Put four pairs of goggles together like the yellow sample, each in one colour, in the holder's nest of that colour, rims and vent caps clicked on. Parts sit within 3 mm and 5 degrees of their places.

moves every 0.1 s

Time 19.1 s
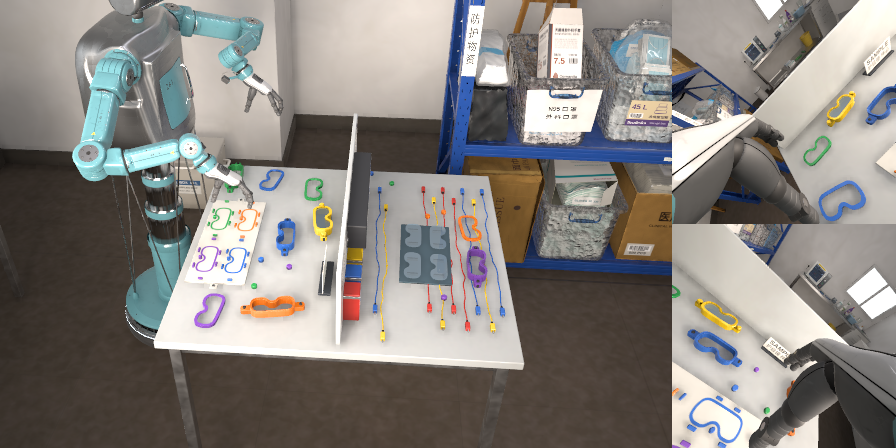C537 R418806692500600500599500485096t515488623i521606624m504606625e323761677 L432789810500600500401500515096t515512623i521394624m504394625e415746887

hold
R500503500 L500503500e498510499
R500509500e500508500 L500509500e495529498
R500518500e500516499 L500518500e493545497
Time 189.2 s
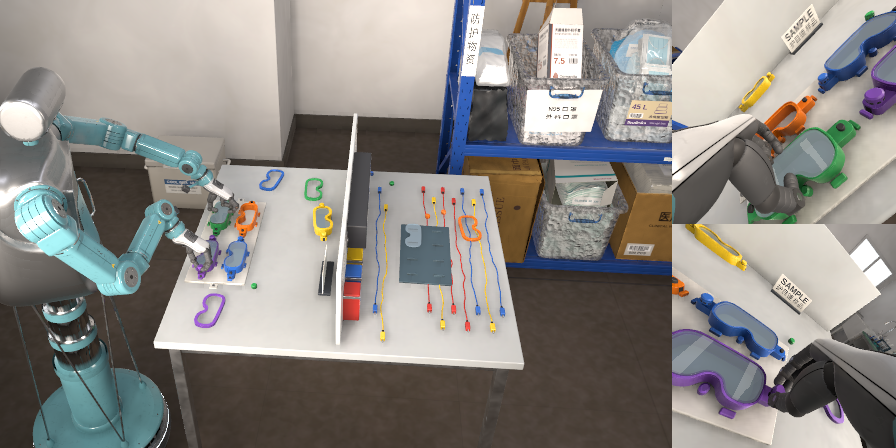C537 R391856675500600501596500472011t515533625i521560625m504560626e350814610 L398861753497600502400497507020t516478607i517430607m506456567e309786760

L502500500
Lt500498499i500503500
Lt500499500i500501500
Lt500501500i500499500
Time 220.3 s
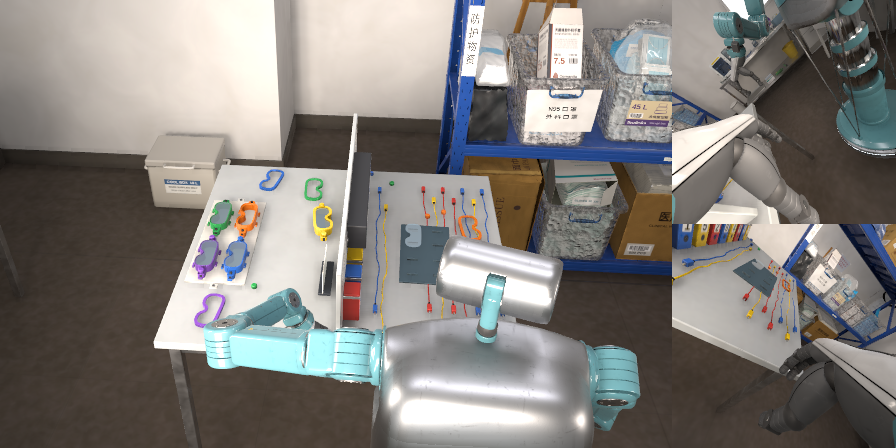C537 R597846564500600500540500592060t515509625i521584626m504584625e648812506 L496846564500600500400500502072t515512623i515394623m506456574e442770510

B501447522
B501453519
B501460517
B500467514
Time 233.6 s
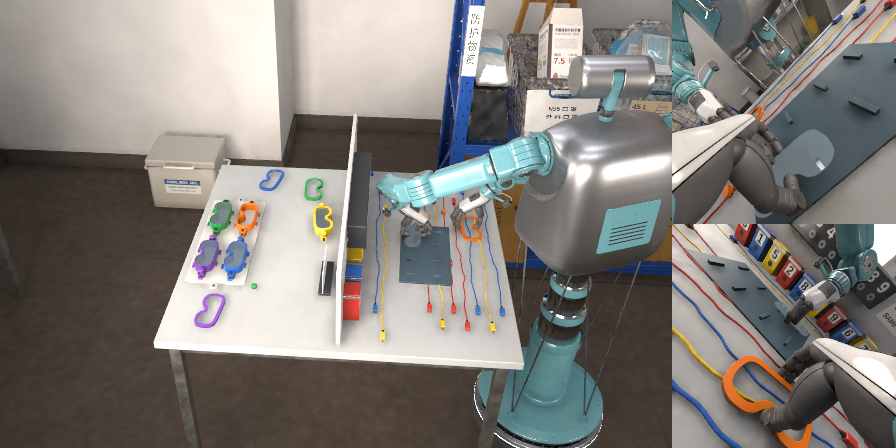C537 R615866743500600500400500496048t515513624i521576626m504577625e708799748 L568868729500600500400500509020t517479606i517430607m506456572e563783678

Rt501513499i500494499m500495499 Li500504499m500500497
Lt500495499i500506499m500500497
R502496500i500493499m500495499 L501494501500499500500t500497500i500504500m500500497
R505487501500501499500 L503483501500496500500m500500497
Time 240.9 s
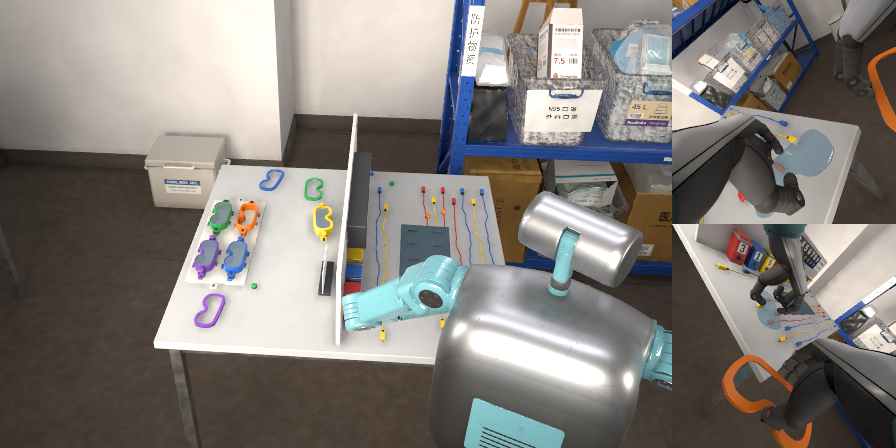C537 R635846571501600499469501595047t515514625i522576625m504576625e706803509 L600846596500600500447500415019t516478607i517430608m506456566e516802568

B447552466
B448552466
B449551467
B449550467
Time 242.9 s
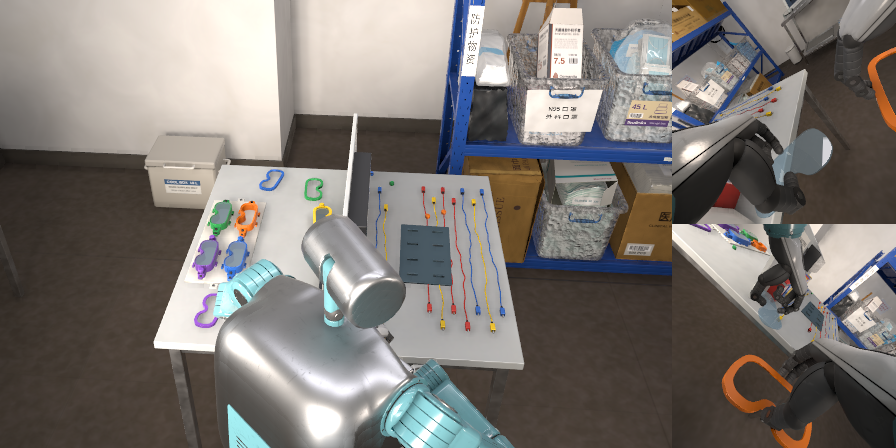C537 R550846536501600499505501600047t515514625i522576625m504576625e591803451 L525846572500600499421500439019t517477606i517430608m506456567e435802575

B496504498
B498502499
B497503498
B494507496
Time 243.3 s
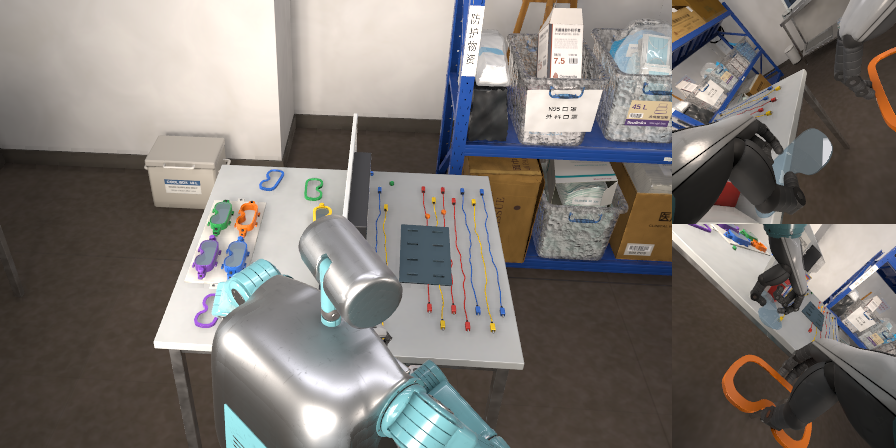C537 R549846535500600499505501600047t515514625i522576625m504576625e589803451 L524846571500600499420500440019t517477606i517430608m506456567e434802575

B490512494
B486517492
B483521490
B481525488
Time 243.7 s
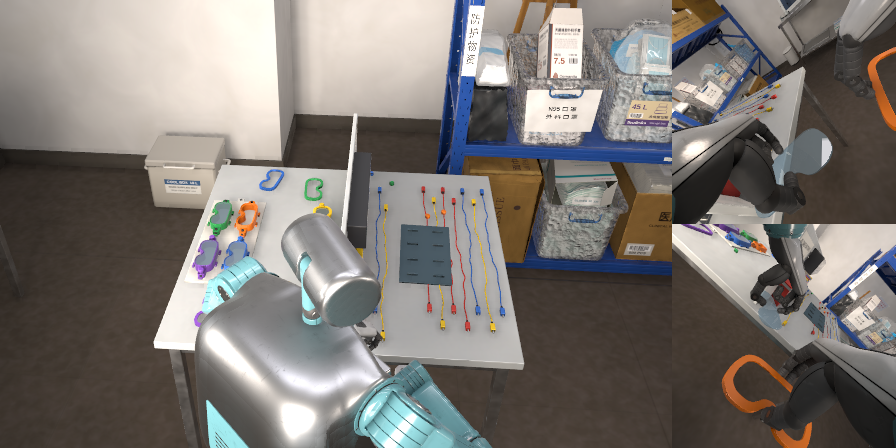C537 R540846535500600499508501600047t515514625i522576625m504576625e580803450 L517846572500600499419500442019t517477606i517430608m506456567e427802578

B478528486
B475531484
B472535482
B470538481
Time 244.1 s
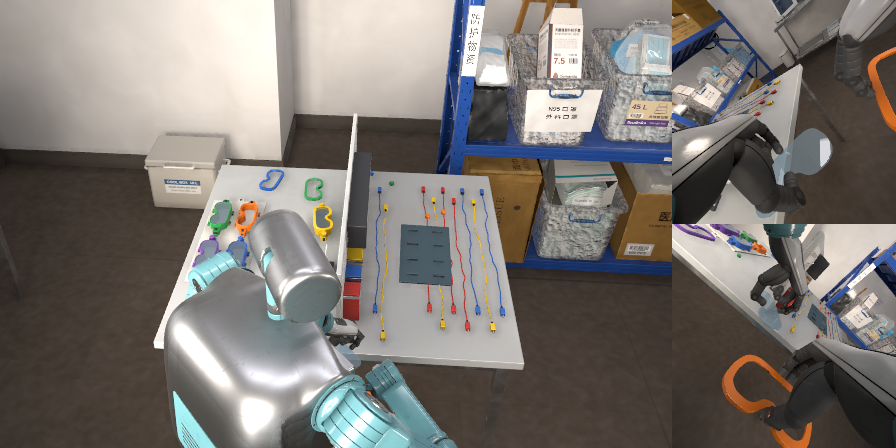C537 R525846536500600499513501599047t515514625i522576625m504576625e561803448 L504846574500600500416500446019t517477606i517430608m506456567e415802584

B467541479
B465544478
B463547477
B461550476
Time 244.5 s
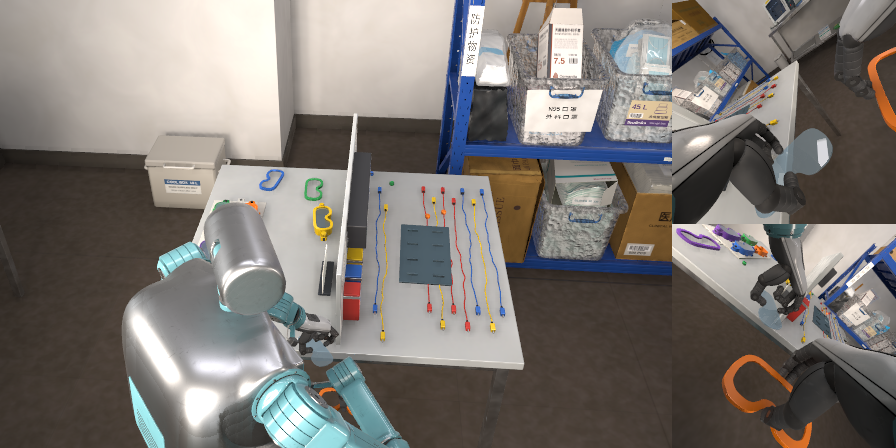C537 R504846538500600499520501598047t515514625i522576625m504576625e535803448 L486846577500600500412500452019t517477606i517430608m506456567e399802593

B460552474
B459554473
Ri499493499m501495499 B457555472
Lt499498499 B456556472
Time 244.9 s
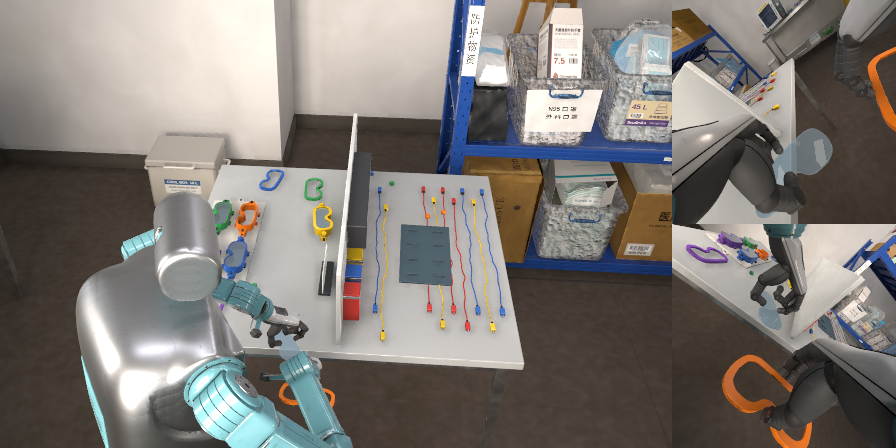C537 R480846542500600499528501596047t515514625i521576625m505576625e504803450 L464846583500600499409500459019t517477606i517430608m506456567e379802606

B455557472
B455558471
B455558471
B455559471
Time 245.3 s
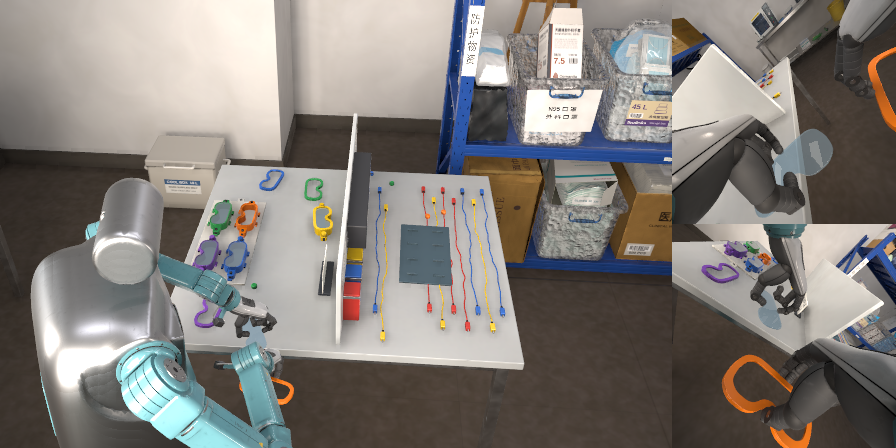C537 R454846549500600499536501593047t515514625i521576625m505576625e470803455 L442846591500600500405500467019t517477606i517430608m506456567e359802621

B455558471
B455558471
B455557472
B456556472
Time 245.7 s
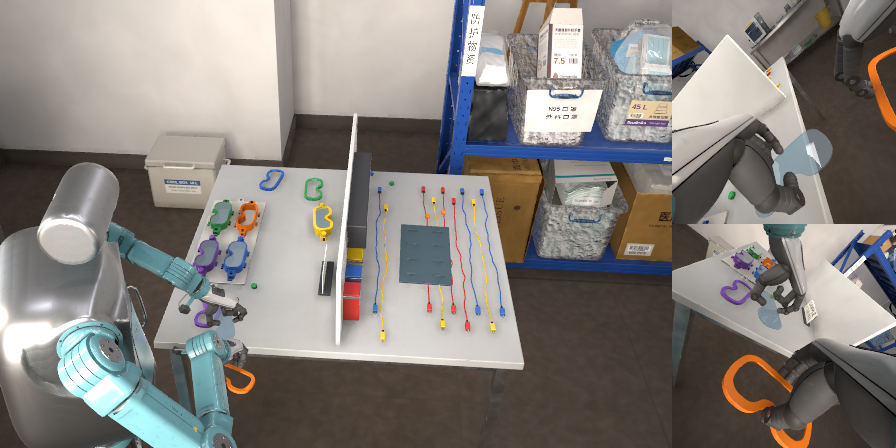C537 R429846558500600499544501590047t515514625i521576625m505576625e436803463 L421846600500600500403500476019t517477606i517430608m506456567e341802638

B458554473
B459552474
B460551475
B462549476
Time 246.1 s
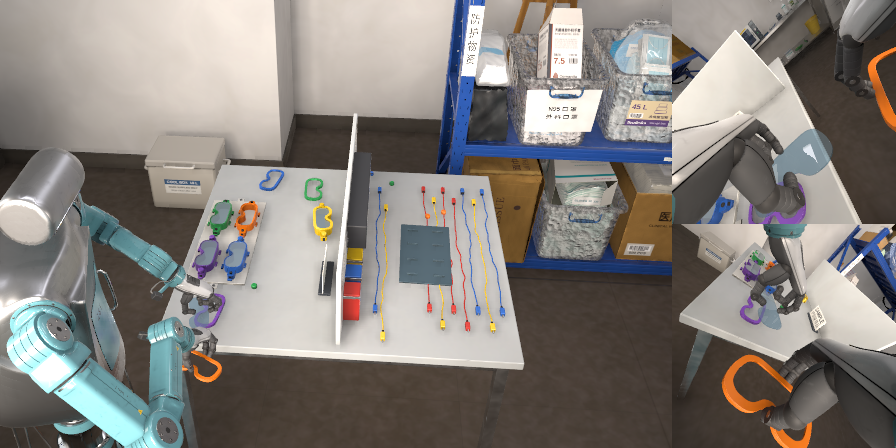C537 R407846568500600499551501586047t515514625i521576625m505576625e406803473 L402846611500600500401500483019t517477606i517430608m506456567e325802655

B464546477
B466543478
B469540480
B471536482
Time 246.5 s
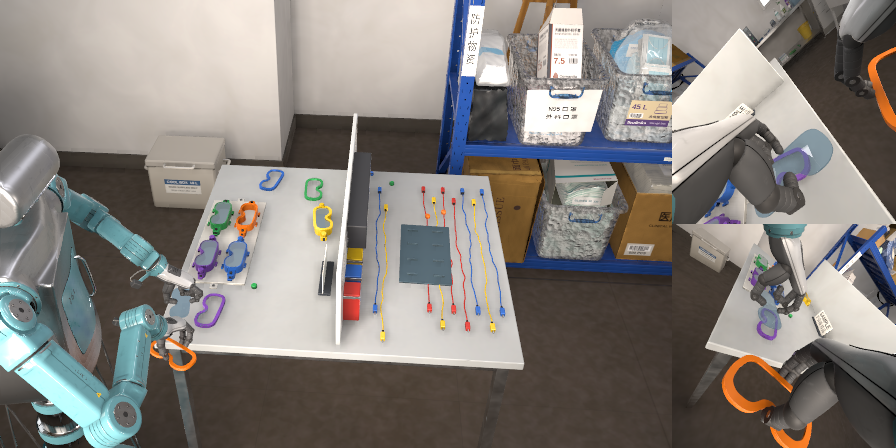C537 R390846577500600499556501583047t515514625i521576625m505576625e382803483 L388846621500600500401500490019t517477606i517430608m506456567e314802670

B473533483
B476530485
B479526487
B482522489
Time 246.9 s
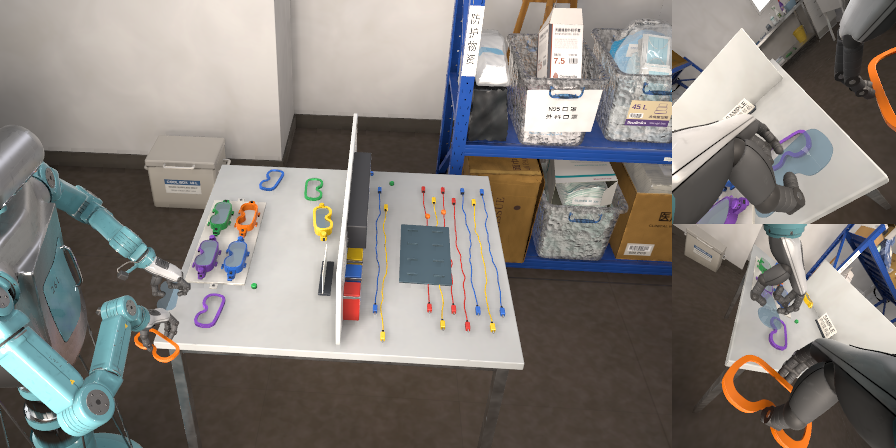C537 R378846584500600499560501580047t515514625i521576625m505576625e366803491 L378846628500600499400500494019t517477606i517430608m506456567e306802681

B485519491
B489515493
B492510495
B495506496
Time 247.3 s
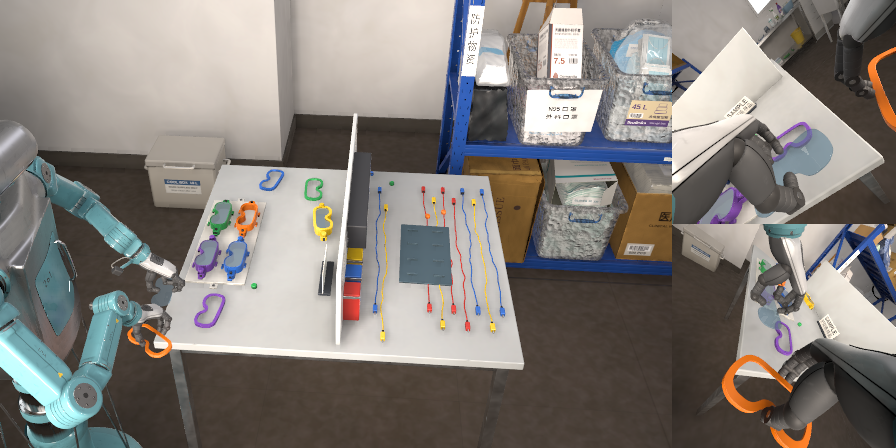C537 R373846588500600499562501579047t515514625i521576625m505576625e358803495 L374846631500600499400500496019t517477606i517430608m506456567e302802686

hold
B500504498
B500509497
B500515494
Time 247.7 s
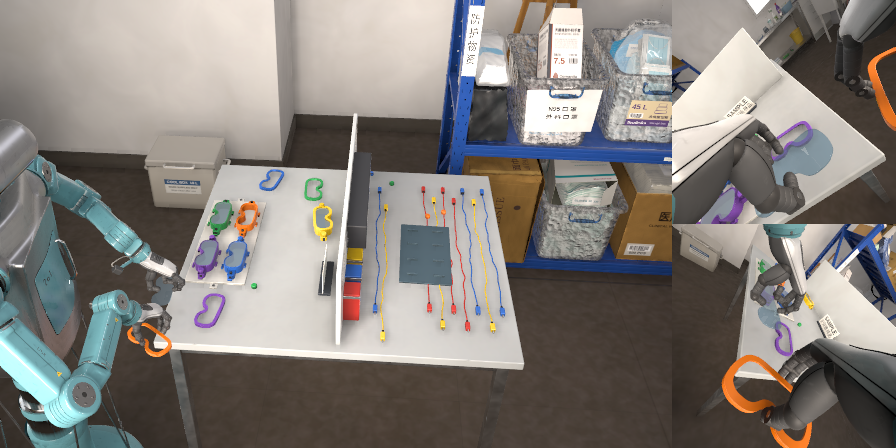C537 R373846589500600499562501578047t515514625i521576625m505576625e357803497 L374846633500600500400500497019t517477606i517430608m506456567e303802688

B500521490
B500528487
B501534485
B501539483
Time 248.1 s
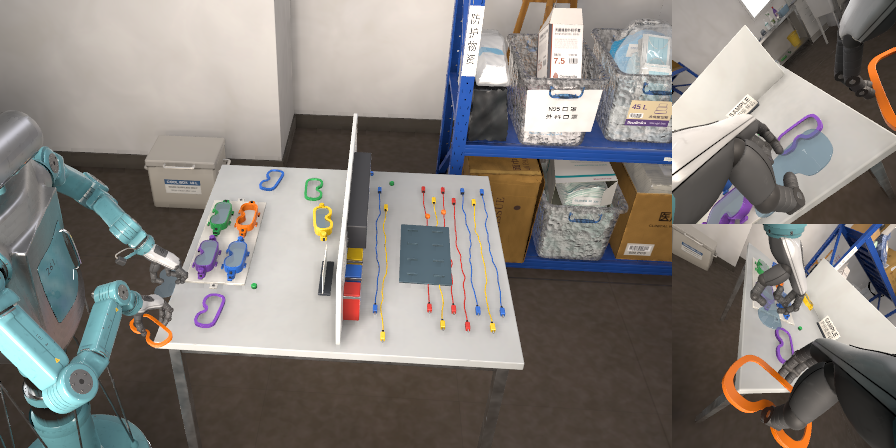C537 R372846599500600499565501576047t515514625i521576625m505576625e353803506 L375846642500600500400500501019t517477606i517430608m506456567e306802699

B501543481
B501548479
B502552476
B502557474
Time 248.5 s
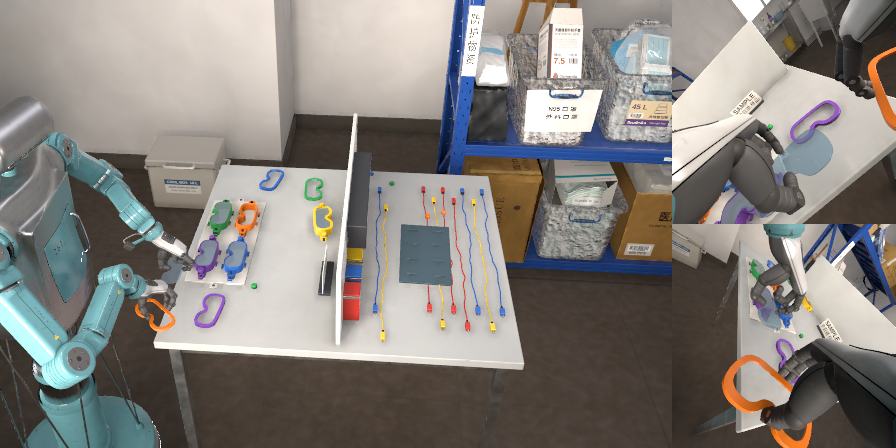C537 R372846615500600499570501571047t515514625i521576625m505576625e346803522 L378846658500600500400500508019t517477606i517430608m506456567e312802719

B502561473
B502564472
B503566470
B503568469
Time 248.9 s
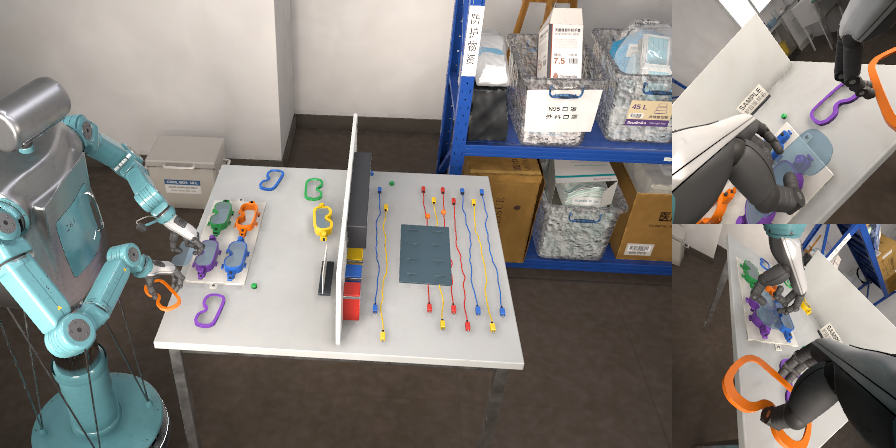C537 R373846636500600499576501565047t515514625i521576625m505576625e340803546 L383846678500600500401500517019t517477606i517430608m506456567e322802744

B503570468
B503572468
B503573468
B503574467
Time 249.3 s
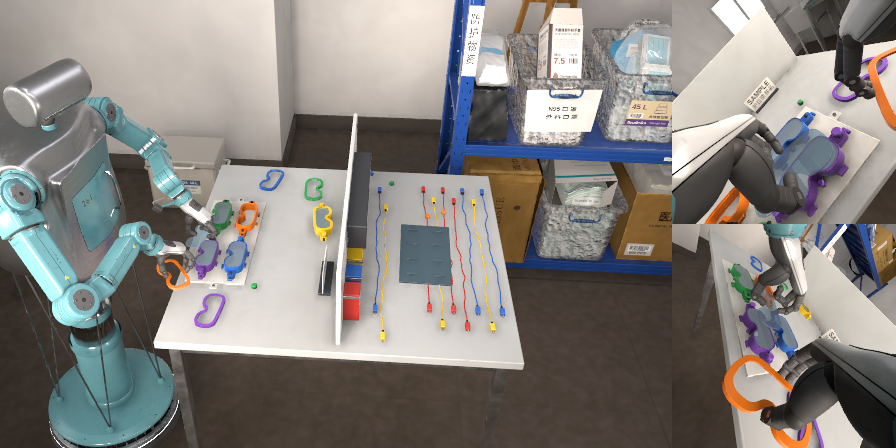C537 R377846659500600499582501557047t515514625i521576625m505576625e335803572 L391846700500600500404500526019t517477606i517430608m506456567e337802771

B503573467
B503572467
B503571468
B503570469
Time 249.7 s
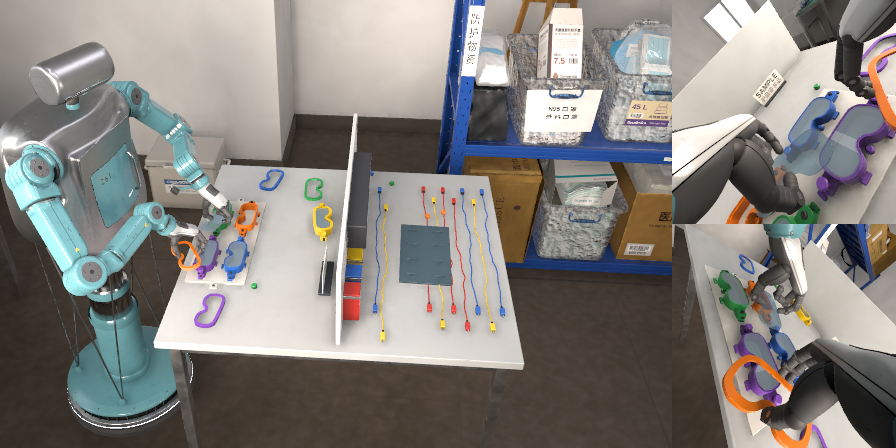C537 R383846682500600499588501548047t515514625i521576625m505576625e333803600 L401846721500600500407500536019t517477606i517430608m506456567e354802798

B502567470
B502564471
B502562472
Lt498498499i501505498 B502558474
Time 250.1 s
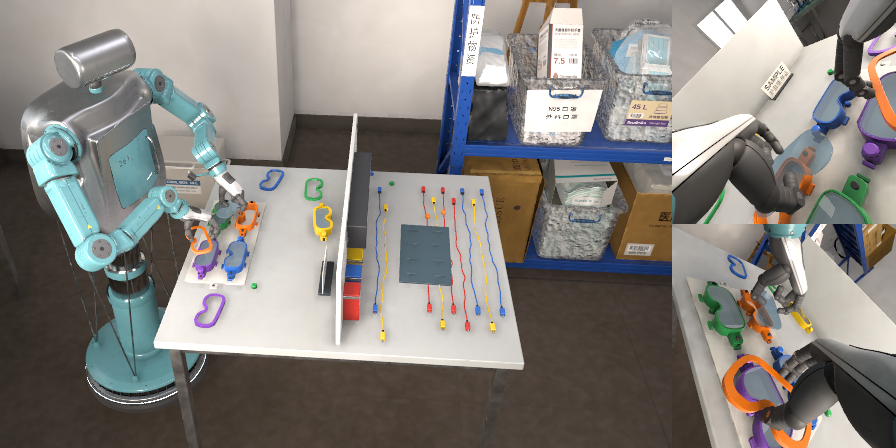C537 R390846701500600499591501541047t515514625i521576625m505576625e333803624 L412846739500600500410500544019t517477606i517430608m506456567e372802820

B502554476
B502550478
B501545480
B501540482
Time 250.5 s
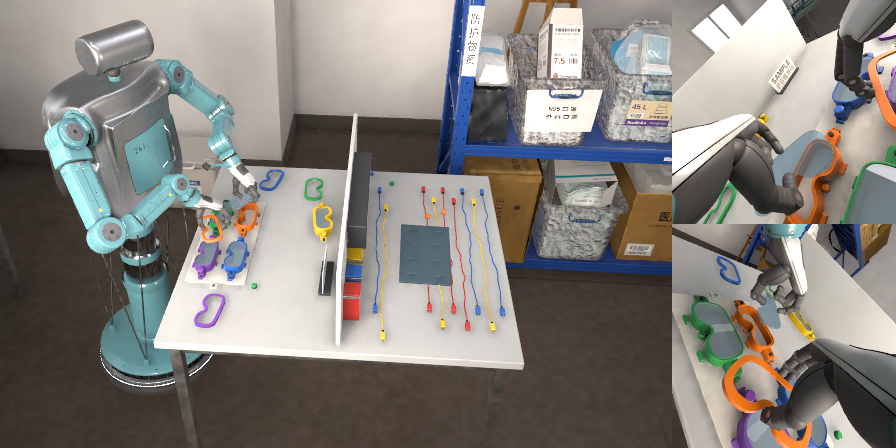C537 R397846716499600499594501534047t515514625i521576625m505576625e335803644 L421846752499600500413500550019t515477607i517430608m506456567e387802836

B501535484
B501529487
B500523490
B500518492
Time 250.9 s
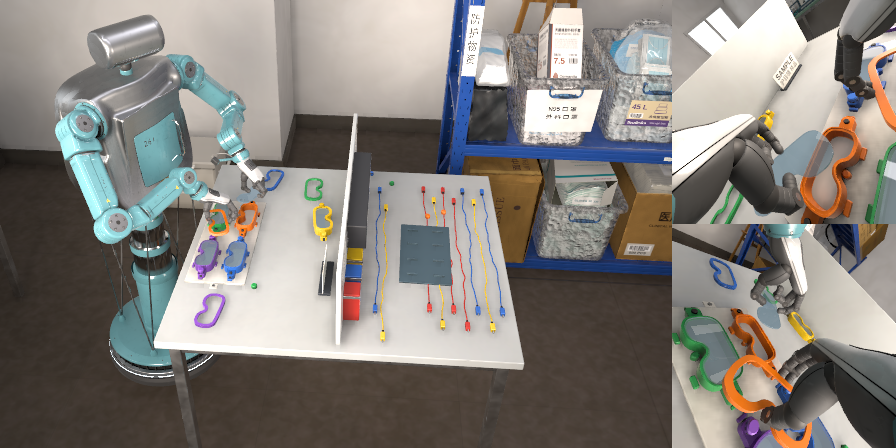C537 R401846723499600499595501531047t515514625i521576625m505576625e336803655 L426846759499600500415500553019t515477607i517430608m506456567e397802845

B500512494
Lt501498499
hold
hold
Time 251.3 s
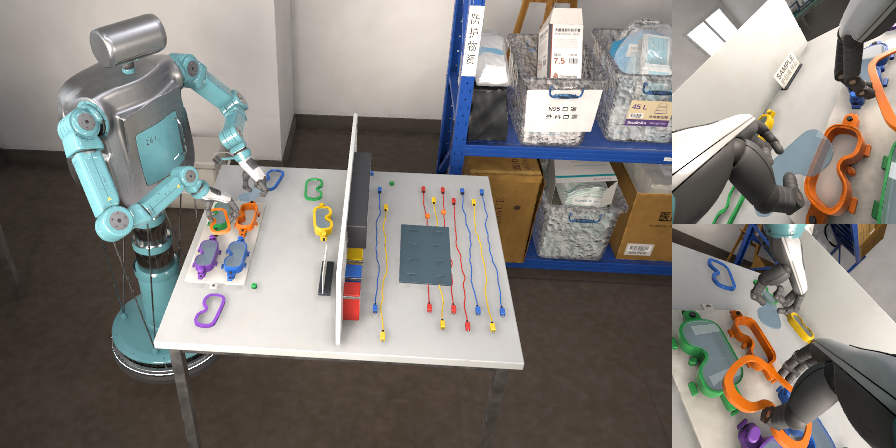C537 R402846724499600499595501530047t515514625i521576625m505576625e337803657 L427846760500600500415500553019t516477607i517430608m506456567e399802847

hold
hold
R504500490 L498503496500494500500
R508500478 L495506492501488500500
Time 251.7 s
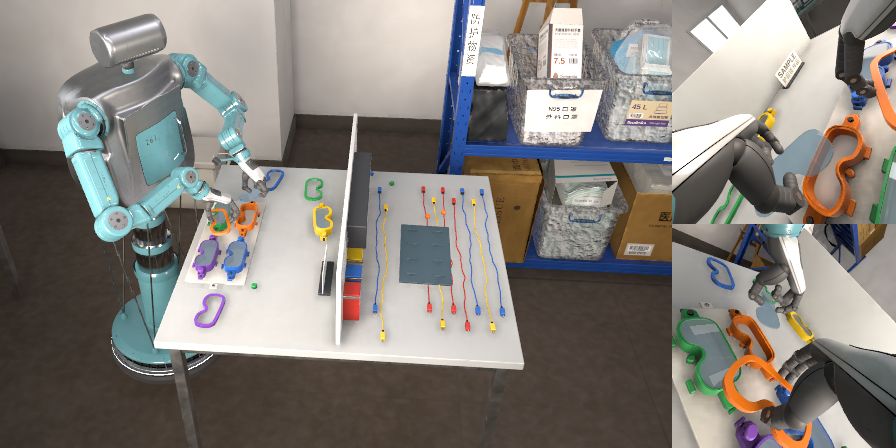C537 R403846722499600499595501530047t516514625i521576625m505576625e336803657 L426847759499600500413500549019t516477607i517430608m506456567e398803845

R514500465 L492510487501482500500
R517500457 L491514484501477500500
R518499454 L490517483501475499500
R516500457 L491519485502477499500
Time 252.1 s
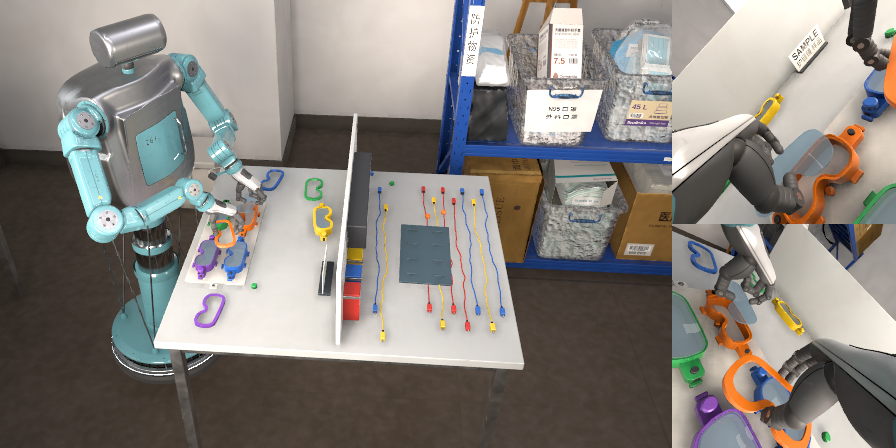C537 R409846705499600499595501530047t516514625i521576625m505576625e334796648 L423853753500600501402499519019t516477607i517430608m506456567e391814831

R513500467500500499500 L494518489501485499500
R509500477 L497515494500492500500
R505500489 L499510498500497500500
L500506500
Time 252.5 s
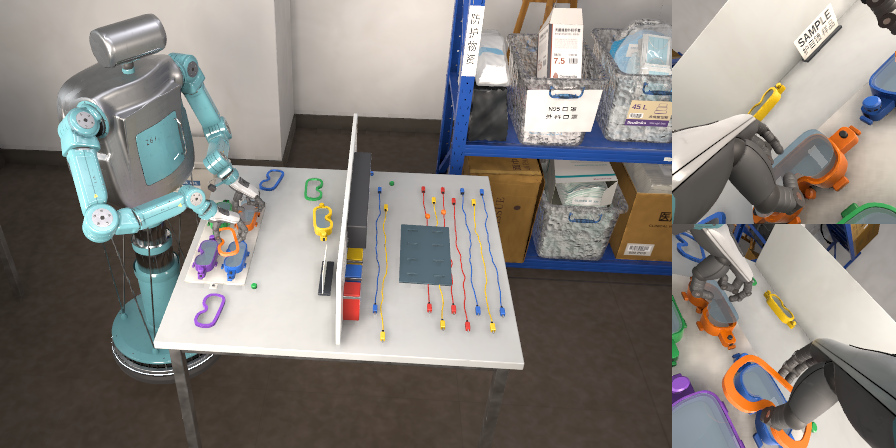C537 R413846697500600500595500530047t516514625i521576625m505576625e332793645 L422858750500600502400499507019t516477607i517430608m506456567e386818824

L500503500
R500500500
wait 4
Ri501494499m499495499
hold
hold
L500503501500500498500
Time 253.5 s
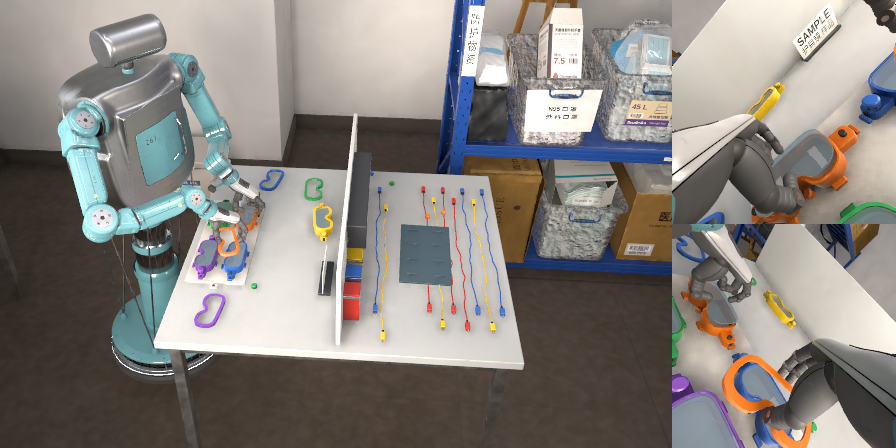C537 R413846697500600499595500530046t516514625i522575625m504576625e332793645 L422859751500600502400500508019t516477607i517430608m506456567e386818824

L500505502500499497500
L499506502e501499503
L500505501
hold
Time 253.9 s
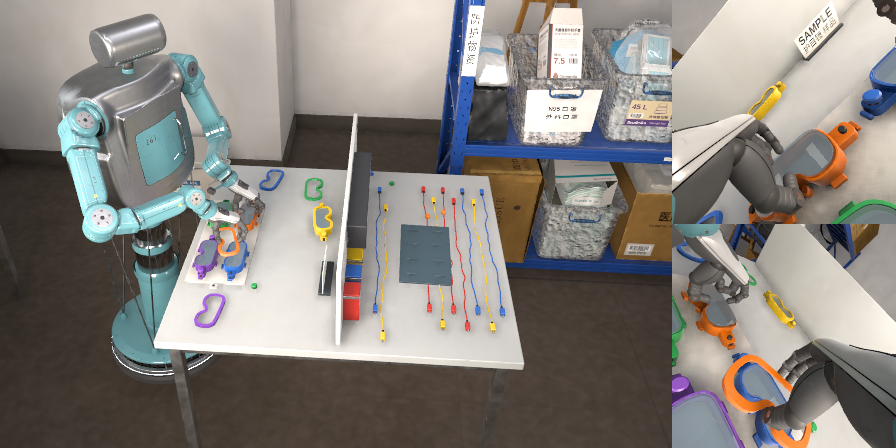C537 R413846697500600499595500530046t516514625i522575625m504576625e332793645 L422861751502600502400502507019t516477607i517430608m506456567e386818825

hold
hold
Lt500499499i500504498
L500501500t500499500i500501500
Lt500501500i500499500
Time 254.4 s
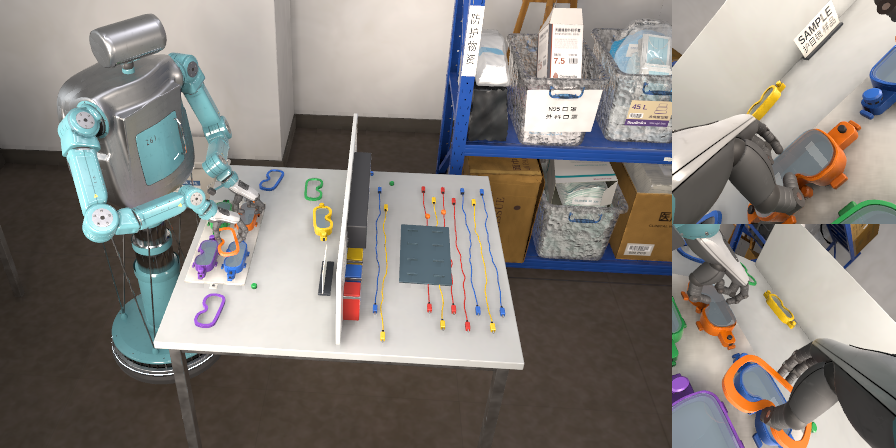C537 R413846697500600499595500530046t516514625i522575625m504576625e332793645 L422861751502600502400502507019t516478607i517430608m506456567e386818825

Li500499500
Lt500502500i500498500
Lt500503500i500497500
hold
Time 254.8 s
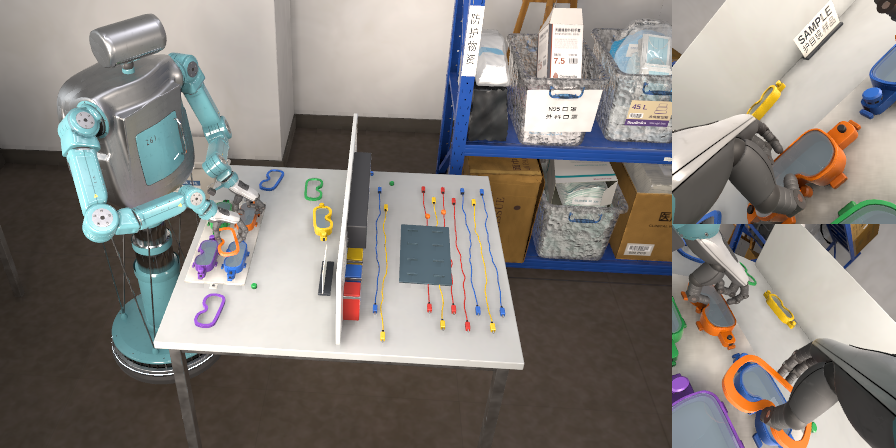C537 R413846697500600499595500530046t516514625i522575625m504576625e332793645 L422861751502600502400502507022t516480607i517428608m506456567e386818825

Li500498500
Lt499502500i499497500
Lt498505501i499495500m500500503
Lm500500505
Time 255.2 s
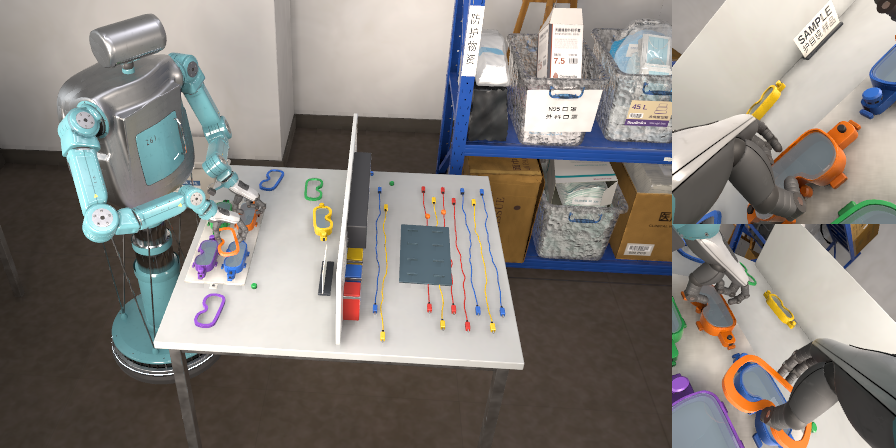C537 R413846697500600499595500530046t516514625i522575625m504576625e332793645 L422861751502600502400502507027t515483607i516424608m506456568e386818825

Lt500503501m500500505
L500498501t501500500m500500504
L500488503t501499499
L500479508
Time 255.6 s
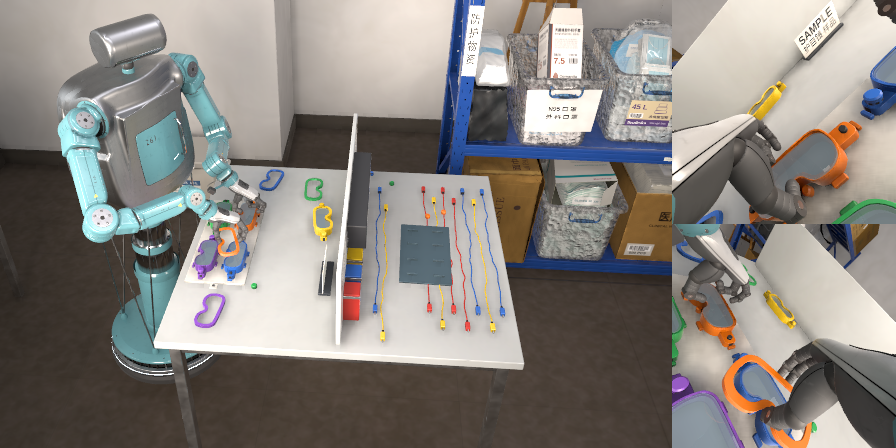C537 R413846697500600499595500530046t516514625i522575625m504576625e332793645 L422860752502600502400502507031t516485607i516422608m506457573e386818825

L502480521499500501500m500500501
L503487533
L502492534499501501500
L501495527499501501500
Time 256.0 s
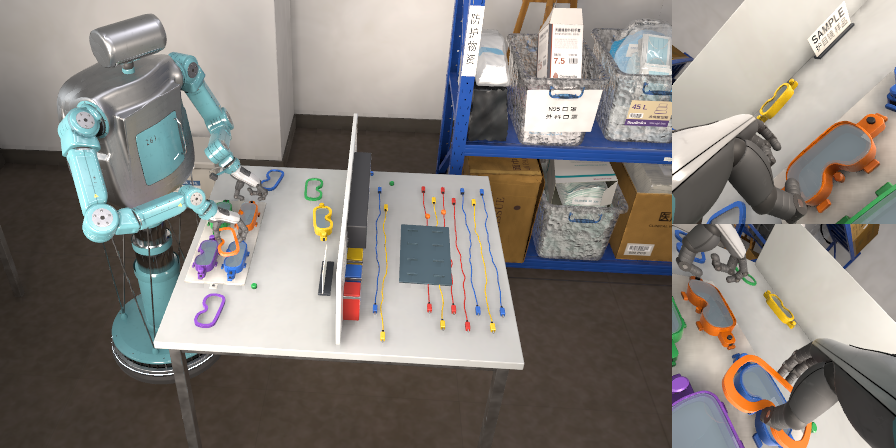C537 R413846697500600499595500530046t516514625i522575625m504576625e332793645 L422853763501600500400501507030t516484607i516422608m506457574e386814837

L501498515500500501500
L501500506
hold
L500500500
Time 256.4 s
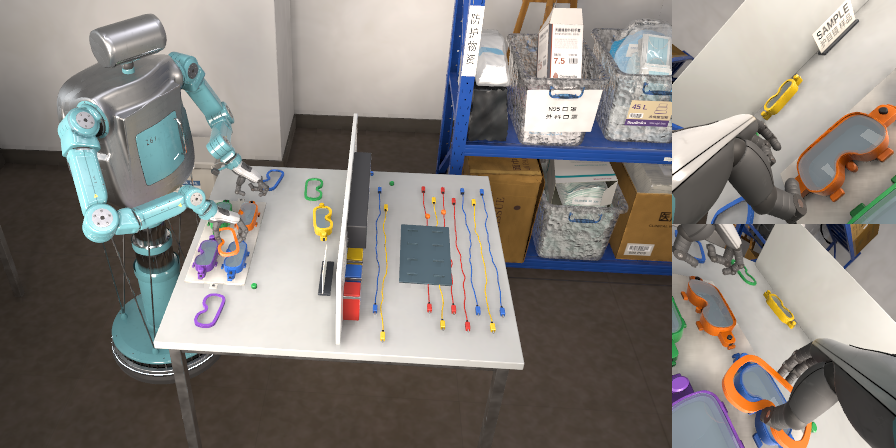C537 R413846697500600499595500530046t516514625i522575625m504576625e332793645 L423853767500600500400500507030t516484607i516422608m506457574e386812841

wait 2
Lt500500501i500500502
Lt501504508i499494510
Lt503513515i499484516
Lt499522514i500479512
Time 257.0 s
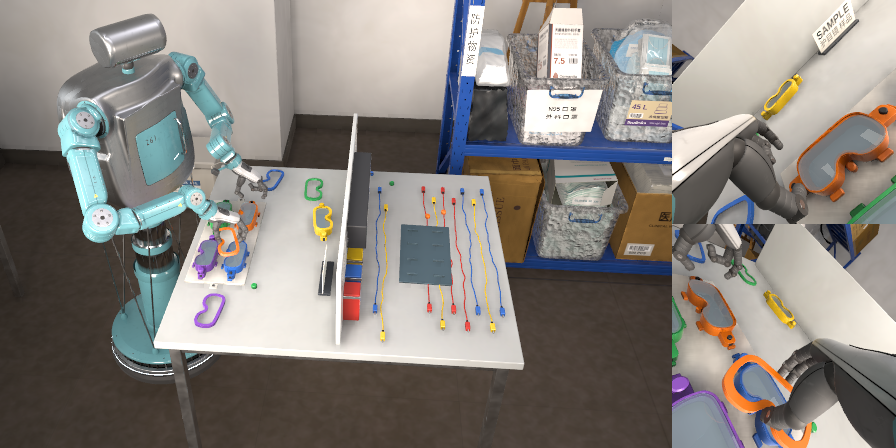C537 R413846697500600499595500530046t516514625i522575625m504576625e332793645 L423853767500600500400500507046t518493619i514408622m506457574e386812841

Lt500522507i501485505
Lt499513502i501490500
Ri499494500 Lt499506500
Lt498502500
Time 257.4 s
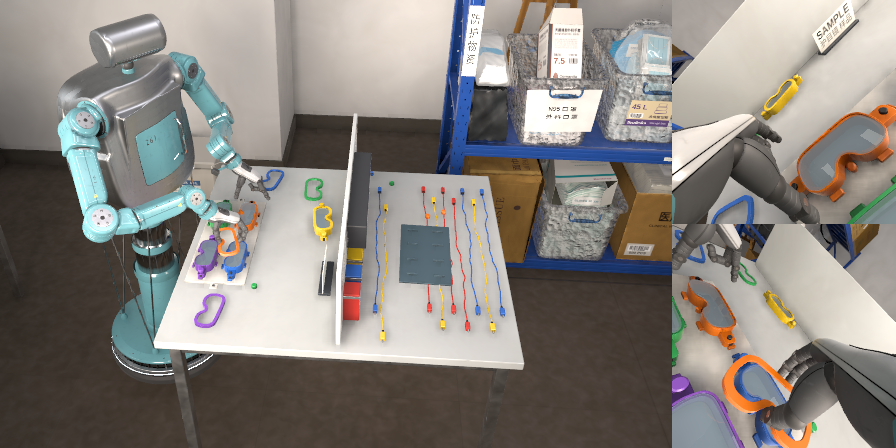C537 R413846697500600499595500530047t516514625i522576626m504576625e332793645 L423853767500600500400500507071t516511623i515394624m506457574e386812841

hold
L500499493500500499500t500501500
L500499482499500497500e503507483
L499498468499500494500
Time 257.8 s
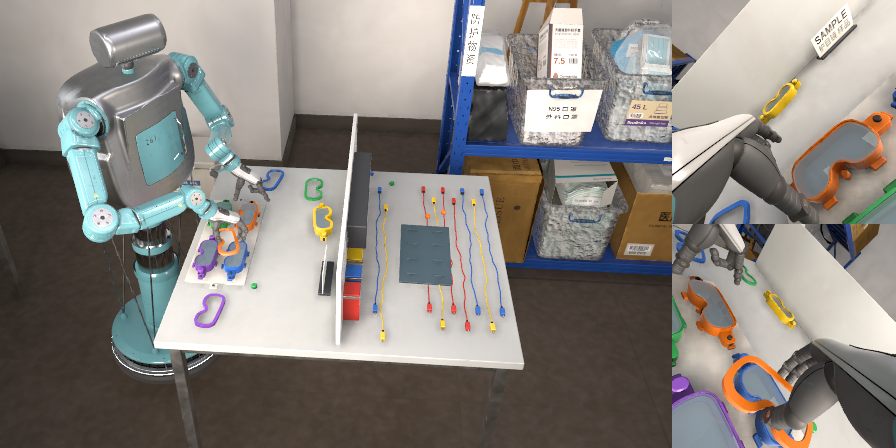C537 R413846697500600499595500530047t516514625i521576626m504576625e332793645 L423852762503600500400503507071t515512623i515394624m506457574e386813838

L498497457499500492500
L498498457499500492500
L498502465500500493500
L499506478500500495500
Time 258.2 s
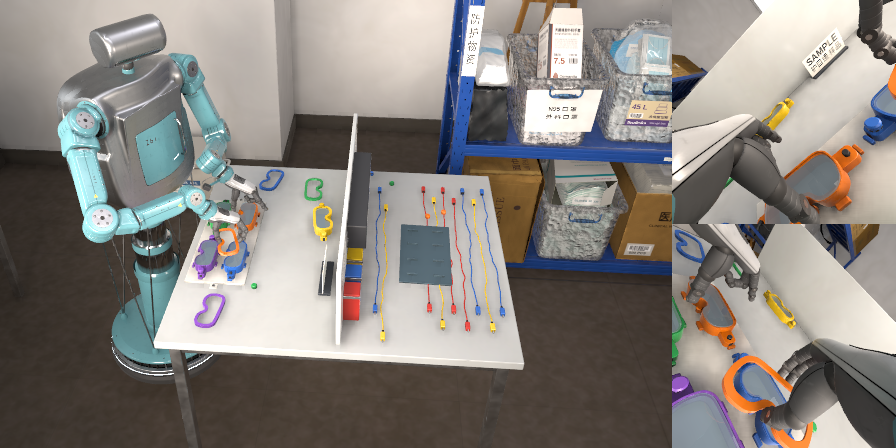C537 R413846697500600499595500530047t516514625i521576626m504576625e332793645 L422852746514599499401514507072t515512623i515394624m506457574e385819822

L500509490
L501508498
L503505499
L504502499
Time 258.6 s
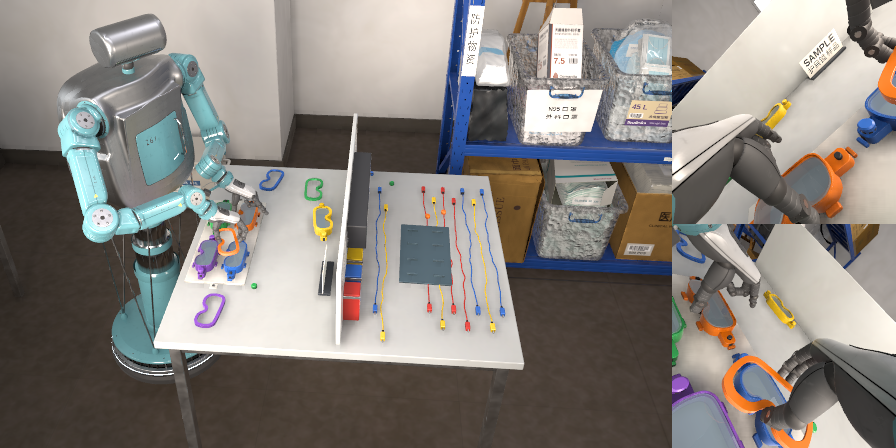C537 R413846697500600499595500530047t516514625i521576626m504576625e332793645 L423855744515599499401515507072t515512623i515394624m506457574e385819820

L505500499
L505499499
L505500499e506498500
L504500499
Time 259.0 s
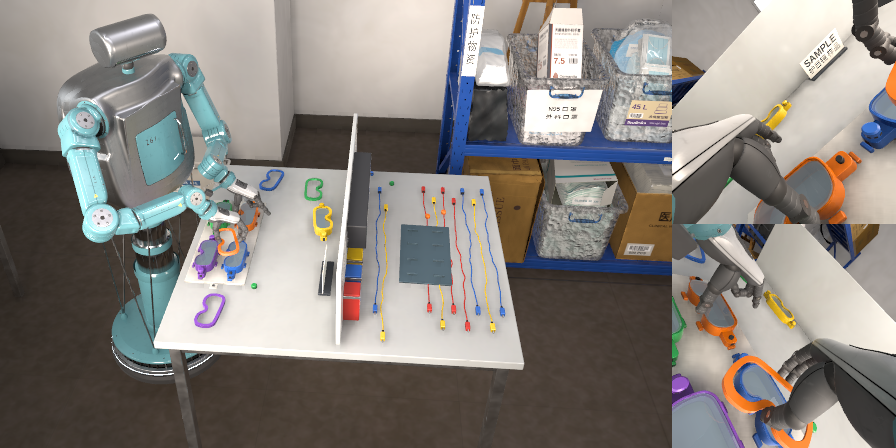C537 R413846697500600499595500530047t516514625i521576626m504576625e332793645 L425855744515599499401515507072t515513623i515394624m506457574e386819819

hold
L500499507500500502500
L498498521500500504500
L497497534500500506500
